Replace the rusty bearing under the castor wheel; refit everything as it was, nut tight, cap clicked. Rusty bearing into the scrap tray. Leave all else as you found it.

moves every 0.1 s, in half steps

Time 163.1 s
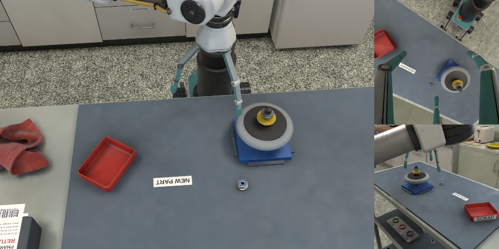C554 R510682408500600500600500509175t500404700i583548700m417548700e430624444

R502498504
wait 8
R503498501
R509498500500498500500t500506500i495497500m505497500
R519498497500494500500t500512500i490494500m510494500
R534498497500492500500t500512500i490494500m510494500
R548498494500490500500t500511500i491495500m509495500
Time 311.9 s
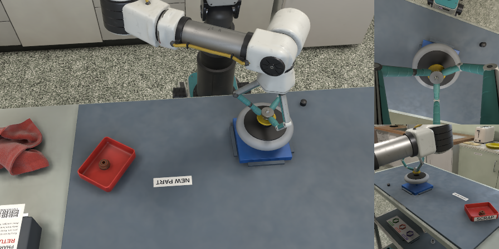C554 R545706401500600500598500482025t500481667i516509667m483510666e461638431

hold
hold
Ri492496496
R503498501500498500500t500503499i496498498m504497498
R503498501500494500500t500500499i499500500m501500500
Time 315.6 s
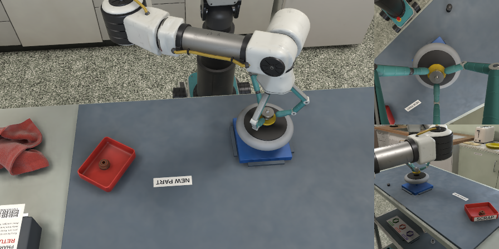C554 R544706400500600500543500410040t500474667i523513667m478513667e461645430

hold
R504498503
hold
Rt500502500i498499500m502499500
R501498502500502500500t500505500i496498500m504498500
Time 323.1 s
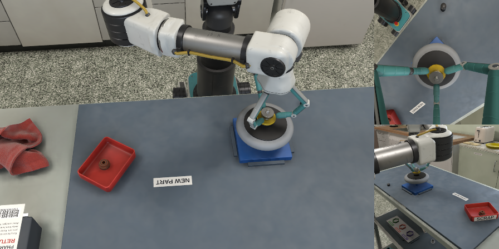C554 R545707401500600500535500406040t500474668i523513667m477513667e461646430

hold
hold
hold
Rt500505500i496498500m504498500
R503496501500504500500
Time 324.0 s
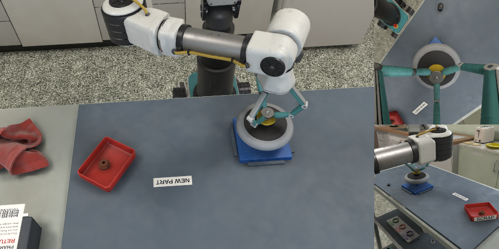C554 R545706401500600500525500403028t500479668i518509668m482511668e461646430

R503498501500584500500t500503498i497499499m502498499
R501500502500610500500t500508496i493497496m506495496
R501500502500628500500t500511495i489495494m510493493e498494501
R501498502500636500500t500511494i489494493m511493493
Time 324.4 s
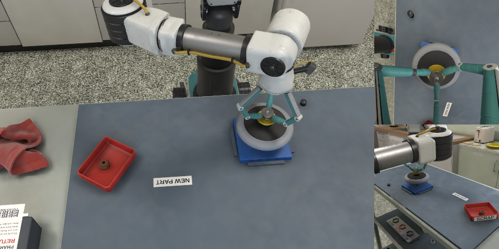C554 R545707400500600500466500406026t500481667i516509667m483510667e461645430

R501498502500638500500t500510495
R501498502500638500500i490495494
R501496502500636500500m510492494
R502496504500636500500
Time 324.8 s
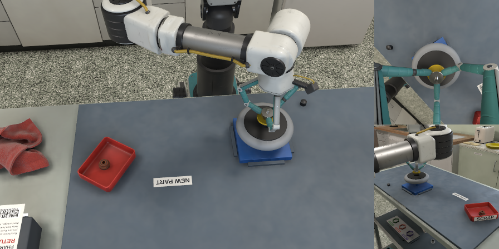C554 R545707400500600500410500457025t500481667i516509666m483510667e461644430

R502496504500636500500
R502498504500638500500
R504498503500638500500
R504496503500638500500
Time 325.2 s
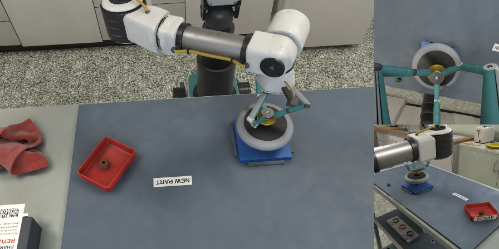C554 R545707400500600500405500532025t500481667i516509666m483510667e461644430

R504496503500636500500
R504496503500636500500e498492501
R504496503500636500500
R504496503500638500500
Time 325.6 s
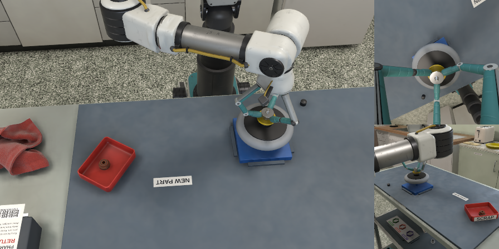C554 R545707400501600500454500589025t500481666i517509667m483511667e461643430

R504496503501638502500
R504498503501638502500
R504498503501636502500t500508497i489494495
R504496503500636500500
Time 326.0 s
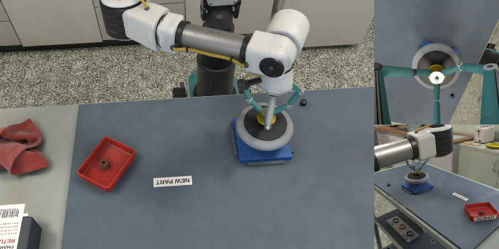C554 R545707401500600500529500596026t500481667i517509667m483510666e461642430

R504496503500636500500
R503496501500638500500
R503498501501638502500
R503498501501638502500e501488502
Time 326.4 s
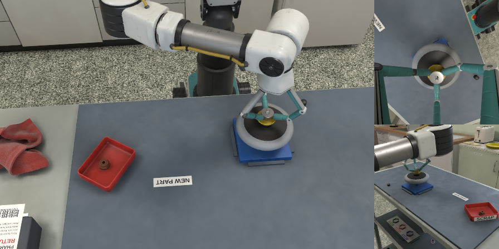C554 R545707401500600500588500548026t500481667i517509667m483510666e461641430

R503498501501638502500
R503496501500630500500
R503496501500594500500
R503496501500552500500
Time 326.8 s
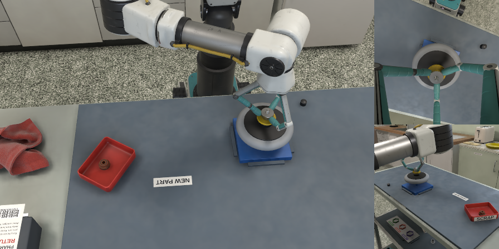C554 R545707401500600500599500484026t500481667i517509667m483510666e461639430

hold
hold
hold
hold
R503498501500496500500t500505498i494498497m505496497
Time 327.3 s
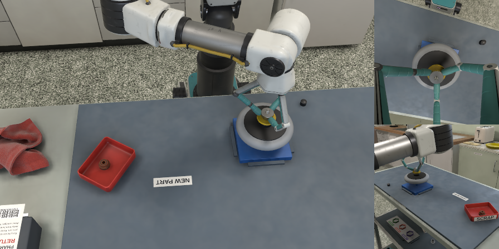C554 R545707401500600500598500479026t500480667i517509667m483510667e461638430

R503498501500490500500t500501500i499500500m501500500
R503498501500474500500t500499500i501500500m499500500
R503498501500452500500t500498500i501501500m499501500
R503498501500418500500t500498500i502501500m498501500
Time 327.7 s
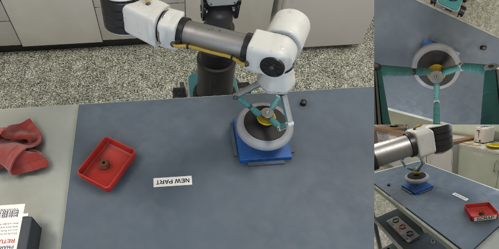C554 R545707400500600500600500496030t500478668i518510667m482511667e461639430

R501498502500386500500t500498500i502501500m498502500
R501498502500366500500t500495499i505503500m496502500
R501498502498356501500
R502498504498354501500t500497500m497501500
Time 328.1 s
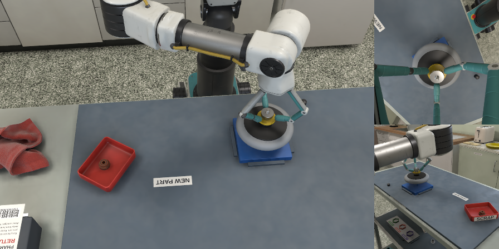C554 R545707400500600500577500564040t500473667i523513667m478513667e461640430

R502498504498354501500
R502498504500354500500t500501500
R501498502500354500500
R501498502500354500500
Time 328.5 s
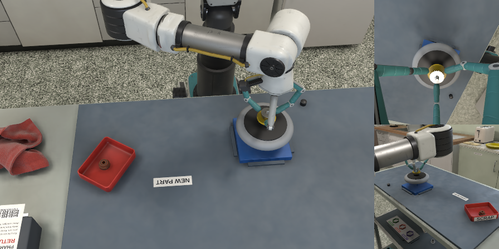C554 R545707400500600500505500600040t500474667i524513667m477513667e461642430

R501498502500354500500
R502498504498354501500
R504498503500352500500
R504498503500352500500
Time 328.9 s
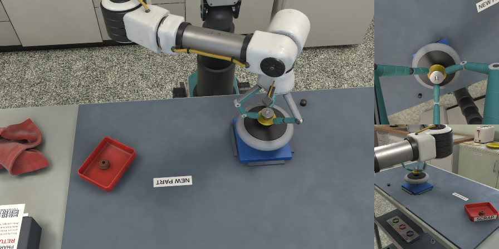C554 R545707401500600500430500572040t500474667i524513667m477513667e461643430

R503498501500352500500e500502500
R501498502500354500500
R501498502498354501500
R502496504500354500500
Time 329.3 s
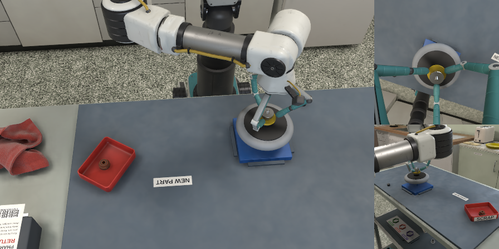C554 R545707400500600500400500507040t500474667i524513667m477513667e461643430

R502498504500354500500
R501498502500354500500
R501498502500354500500
R501498502500354500500
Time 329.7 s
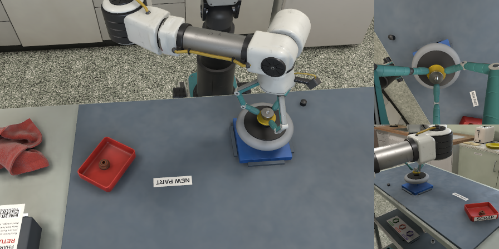C554 R545707400500600500434500425040t500474667i524513667m477513667e461644430

R502498504500354500500
R502498504500352500500
R502498504500360500500
R501498502500398500500
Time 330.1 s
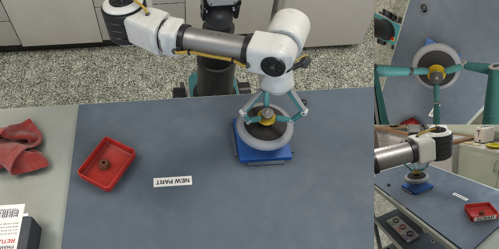C554 R545707401500600500500500400040t500474667i524513667m477513667e461645430

hold
hold
hold
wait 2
R504498503500502500500t500505500i496498500m504498500
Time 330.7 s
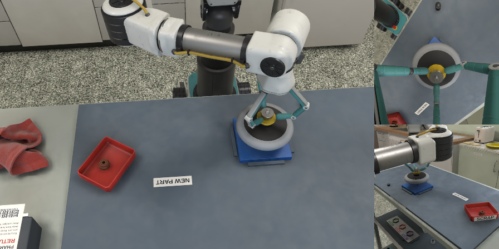C554 R545707400500600500524500403040t500474667i524513667m477513667e461646430

R504498503500504500500
R504498503500508500500t500505500i496498500
R501498502500516500500t500505500i496498500m504498500
R501498502500534500500t500499500i496498500m504498500
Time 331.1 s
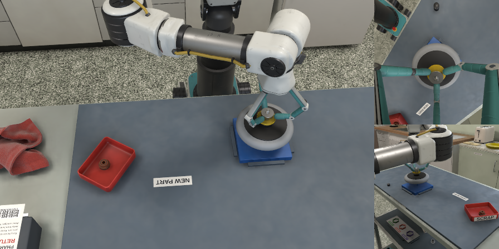C554 R545707401500600500522500402031t500478667i519511667m481511667e461646429

R501498502500556500500t500499500i496498500m500500501
R503498501500584500500t500504498i497498498m503497498
R502498504500606500500t500513494i490494494m510493494
R502498504500620500500t500518490i482490488m518489488
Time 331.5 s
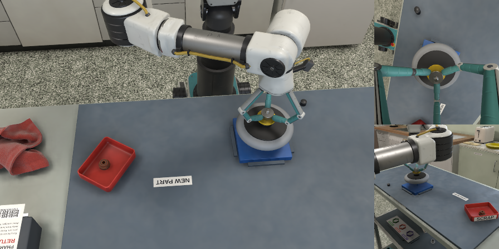C554 R545707400500600500481500402027t500480667i517509667m483511667e461646430

R502496504500628500500t500518489i480489487m520488487e498490501
R503496501500630500500
R501496502500630500500t500516491i481490489m519487489
R501496502500630500500
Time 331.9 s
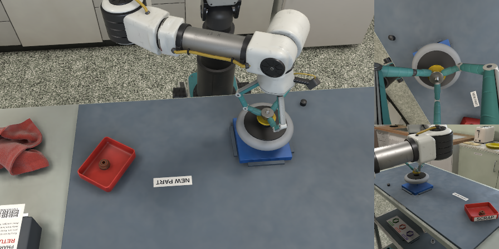C554 R545707401500600500427500432024t500482666i516509666m484511666e461644430

R501496502500630500500
R504496503500630500500
R504496503500630500500
R504496503500630500500
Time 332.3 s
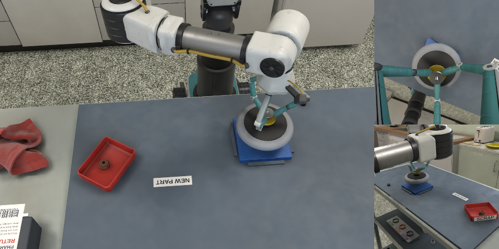C554 R545707400500600500400500499024t500482666i516509666m484511666e461644430

R502496504500630500500
R502496504500630500500
R504496503500628500500
R504496503501628502500
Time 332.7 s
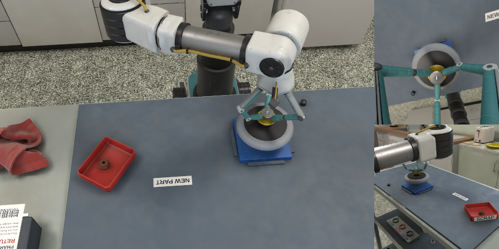C554 R545707400501600500431501572024t500482666i516509666m484511666e461643430

R504496503501626502500
R504496503500614500500i480491489
R504496503500600500500
R504496503500588500500
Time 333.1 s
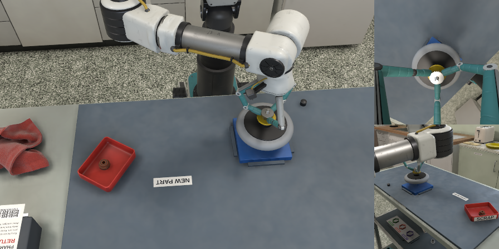C554 R545707400500600500483500599024t500482666i516509666m484511666e461643430

R504496503500582500500
R504496503500580500500
R504496503500580500500e503488501
R504496503501580502500
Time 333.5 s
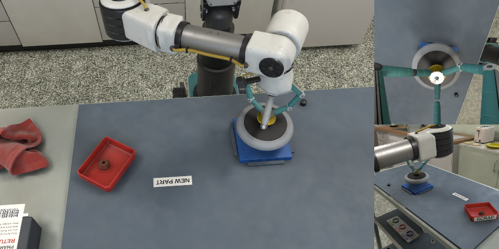C554 R545707400501600500535500594024t500482666i516509666m484511666e461642430

R504496503501580502500
R504496503500580500500
R504496503500582500500
R504496503500582500500i478493489
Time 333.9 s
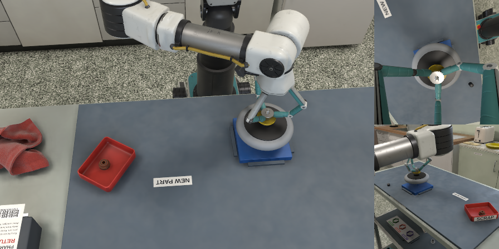C554 R545707400501600500573500569024t500482666i518507666m486513666e461640430

R504496503501578502500
R504496503500556500500i477496488m515485489
hold
Ri476497488m513484489
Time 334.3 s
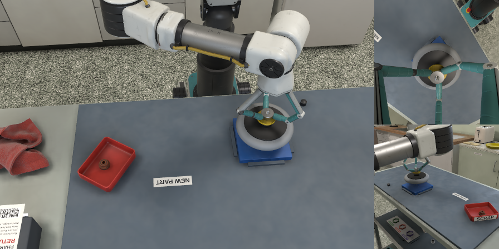C554 R545707400500600500591500541025t500482666i519506666m488514666e461640430

hold
R504496505i475498488m513482490
hold
R504496505499504503500t500508496i487497495m507491495
Rt500501500i500499500m501500500
Rt500499500i501500500m500500499
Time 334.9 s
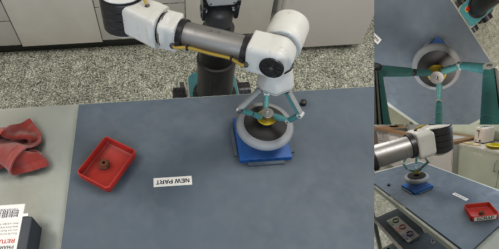C554 R545707401500600500592500538026t500480666i519505667m487515667e461640430

R504496503500500500500t500499499i501502500m499500499
R504488503500498500500t500499499i501503500m498500499
R502472504t500499499i501502500m498501500
R505450506t500494500i505505500m492502501
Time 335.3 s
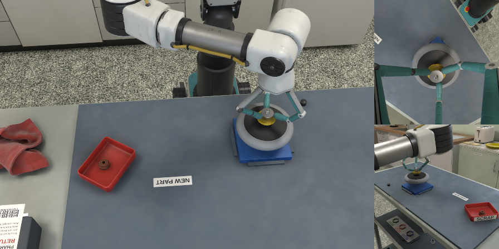C554 R545706401500600500592500538031t500478666i521508667m486515666e461639430

R513430514t500493501i503505500m492500501
R533438531t500496501m493499501
R560472558i500502500m496498501
R583516578i500501500
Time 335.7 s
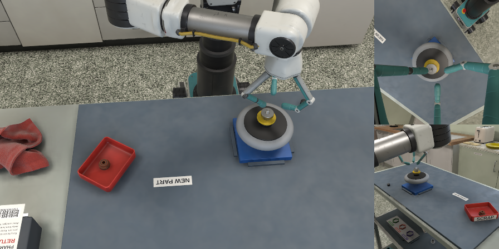C554 R549697404500600500592500538042t500472667i524513667m477515667e465634431

R594546587m499499500
R595562589
R593566590
R592570588
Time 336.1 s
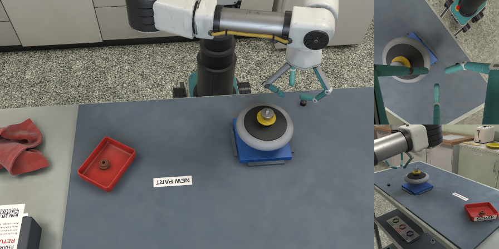C554 R562704416500600500592500539042t500472667i524513667m476514667e476637430

R592572587
R580580577
R560588558
R536584536
